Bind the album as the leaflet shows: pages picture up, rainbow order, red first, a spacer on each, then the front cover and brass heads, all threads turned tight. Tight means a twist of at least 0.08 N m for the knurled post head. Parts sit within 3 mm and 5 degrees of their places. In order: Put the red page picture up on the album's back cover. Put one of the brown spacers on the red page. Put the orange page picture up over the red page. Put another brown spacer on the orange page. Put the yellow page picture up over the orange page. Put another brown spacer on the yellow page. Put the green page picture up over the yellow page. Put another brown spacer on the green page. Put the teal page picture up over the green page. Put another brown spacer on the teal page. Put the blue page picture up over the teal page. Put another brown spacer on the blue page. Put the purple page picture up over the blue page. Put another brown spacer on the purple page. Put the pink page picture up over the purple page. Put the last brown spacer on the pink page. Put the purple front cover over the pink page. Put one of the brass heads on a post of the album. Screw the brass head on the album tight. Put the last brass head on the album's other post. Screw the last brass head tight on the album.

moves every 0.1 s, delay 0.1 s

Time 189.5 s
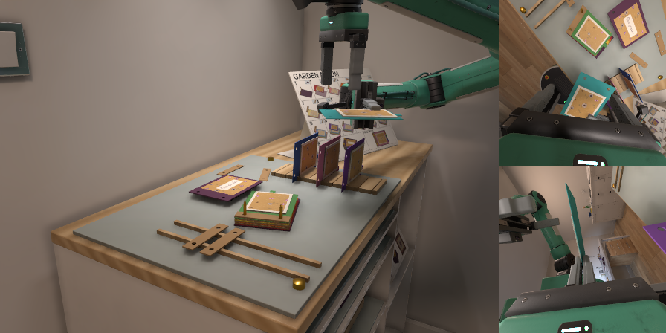C517 R565537462496500400500600500004e646537569 L545522450500600500481500598110e514474360

L528518517501515500500
L518522510501511499500
L510517505500507499500
L506510502500504500500
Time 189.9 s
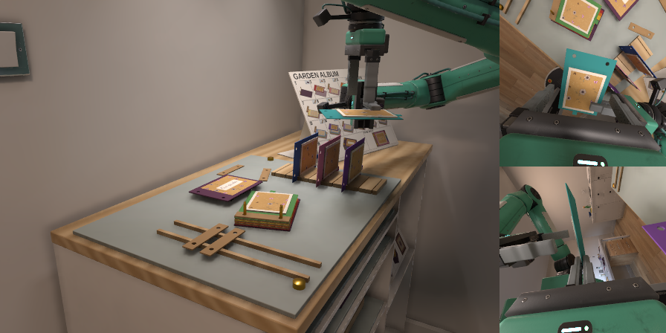C517 R565537462496500400500600500004e646537569 L555529456500600500501500600110e511474374

L504504501
hold
hold
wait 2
L501500500500501500500
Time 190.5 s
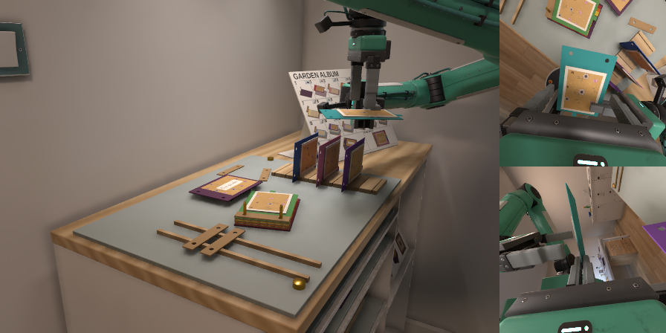C517 R565537462496500400499600500004e646537569 L556531457500600500503500600110e511475376

hold
hold
hold
L502503499501500501500
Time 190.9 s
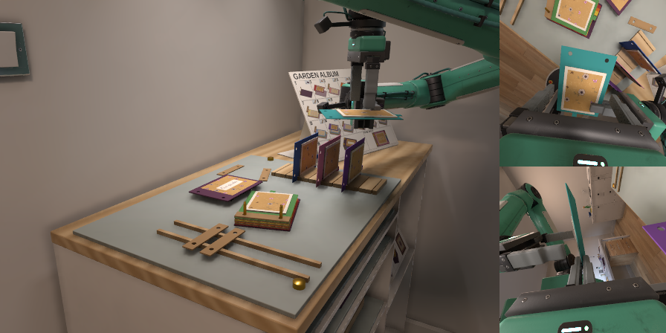C517 R565537462496500400500600500004e646537569 L556531457500600500504500600110e511475376

L503507498502501501500
L502510499
L501510499501500500500e499503498
L502509500
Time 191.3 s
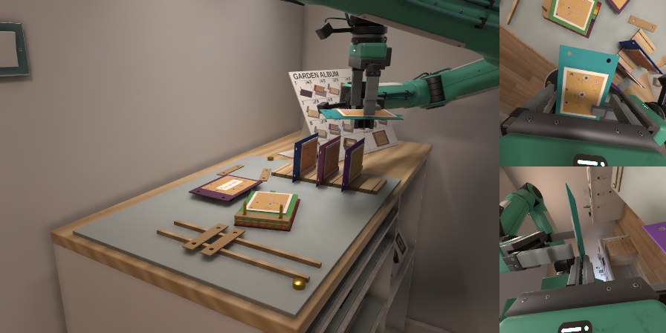C517 R565537462496500400500600500004e646537569 L557535457500600501505499600110e510477376

L502507500
hold
hold
hold
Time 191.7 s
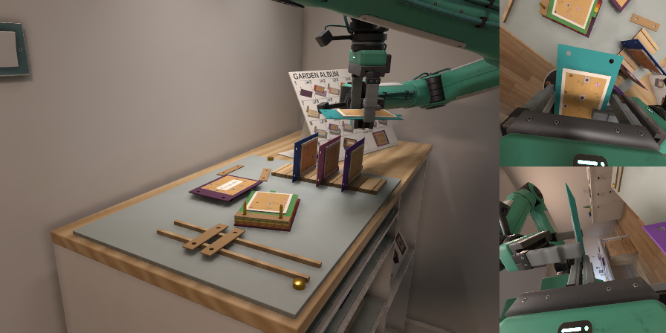C517 R565537462496500400500600500004e646537569 L557538457500600502505498600110e510478376

L501499500500500501489
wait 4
L501499499500500500493
L501499499500500500504
hold
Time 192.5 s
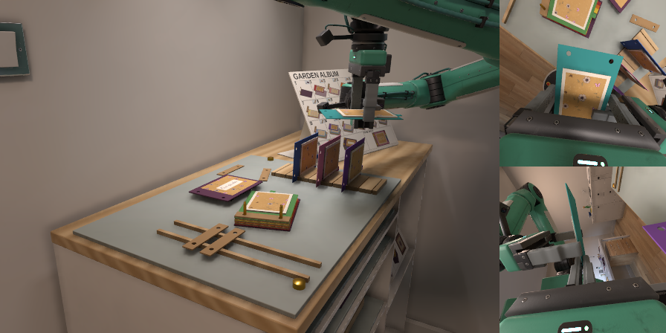C517 R565537462496500400500600500004e646537569 L557537457499600502505498600104e510478376

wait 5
L501500499
hold
hold
hold
R501499500500501500518
hold
L501499500500500500500
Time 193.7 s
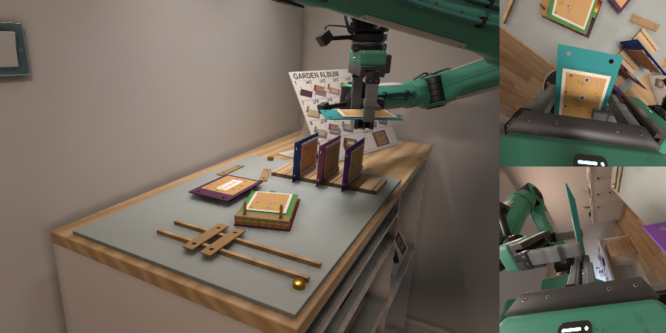C517 R565537462495501400500600501015e646537569 L557538456499600502505498600104e510478375

L501499500
R502499505 L501499495
R502499514 L501499486
R501498523502498500500 L497501482500497500500
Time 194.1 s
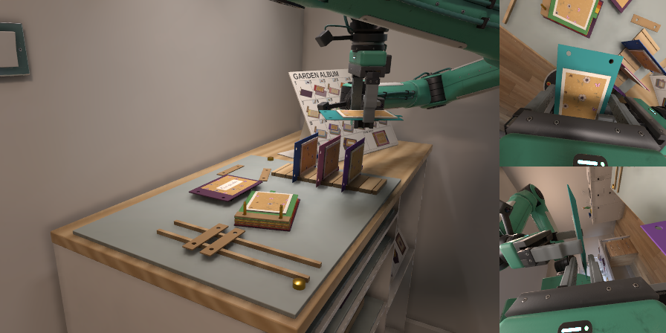C517 R565537464495501400500600501022e646536569 L556538455499600502505498600104e510478374

R500495527506496501500 L491506483500491500500
R498492524510493502500 L485511489500487500500
R497491517513491501500 L481513495500484500500
R496490512515490501500 L479513498499482500500
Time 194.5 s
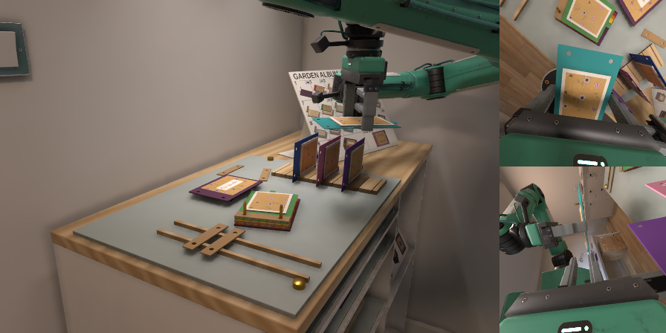C517 R564535474503512401498599511022e647530572 L551541449499600502490498600104e511481365

R495490510516490502500 L480513499500482500500e501505493
R495491511516490503500 L480513499500482500500
R495493512516490504500 L480513499500482500500
R494496513516490504500 L480513500500482500500
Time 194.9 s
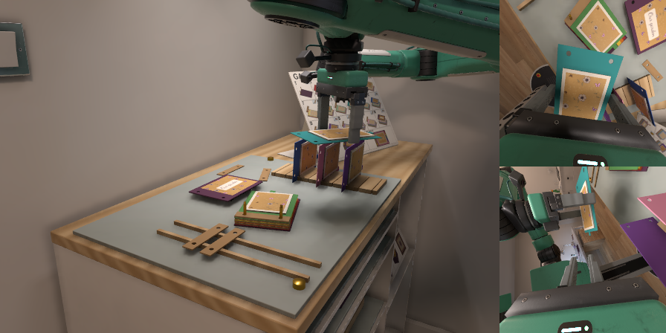C517 R562531480517535408492594534022e639515571 L542547449500600501463499593104e511484361

R493499514515490504500 L480513500500482501500
R493502515515490505500 L480513499500482501500
R492504516515490506500e483475489 L480513500500482500500
R492505516515489507500 L481513500500482500500
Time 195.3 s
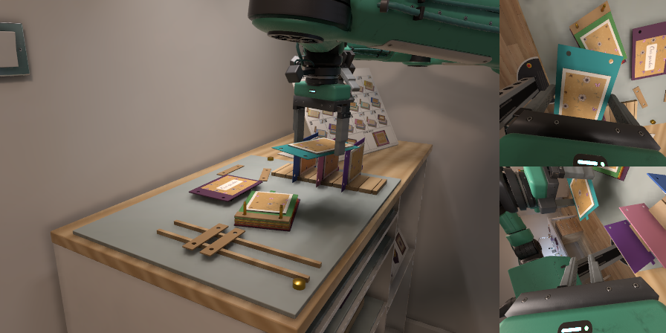C517 R558532486526556422479583552022e631504567 L532554449499600501439499579104e511488359

R491506517515489507500 L481513500500482500500
R491508517514490508500 L481513499500482500500e500503500
R491509517514490508500 L480513499500482500500
R491509516514490508500 L481512500500482500500
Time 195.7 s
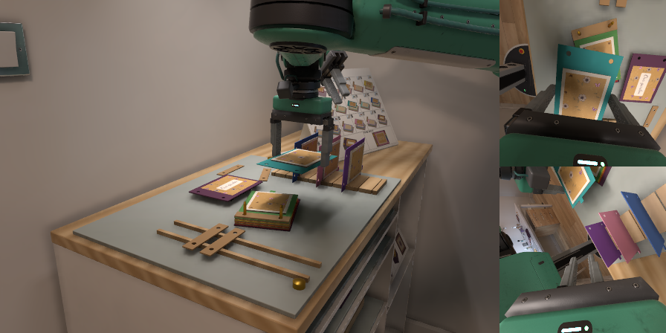C517 R553535494530574441462567564022e625495563 L523560449500600501420500560104e511491357

R491509516514490509500 L480513500500482500500
R492511515513491509500 L481513500500483501500
R493511513512492509500 L483511500499484501500
R495509510509493508500 L487508500499488500500
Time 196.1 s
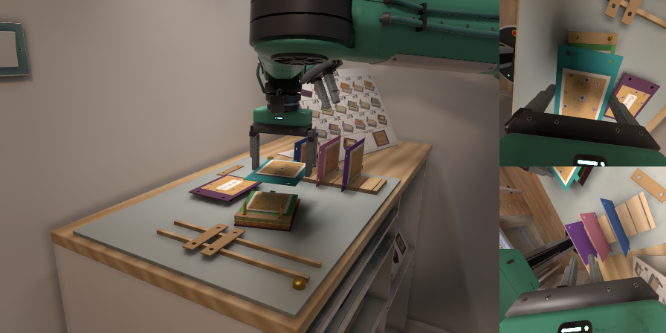C517 R549540500527588461445547569022e621490559 L514566449500600500407500536104e511493357

R497506506506495505500 L492505500500492500500
R499503503503497503500 L497502500
L500500500500498500500
L501499500500499500500
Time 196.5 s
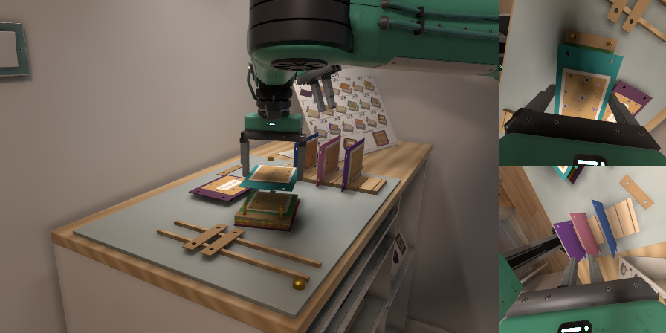C517 R547542503524593470437538568022e620489558 L510568449500600500403500526104e511495358

hold
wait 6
R502499501 L502499501
hold
hold
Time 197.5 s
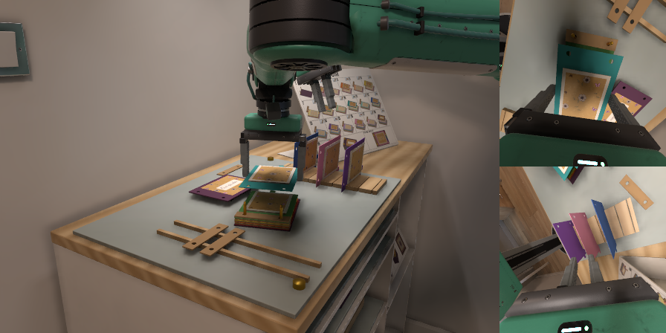C517 R547542503523593470437538568022e620489559 L511568450500600500403500526104e511495358

hold
L500500492
L498503485
L497506483
L498508486499500501500
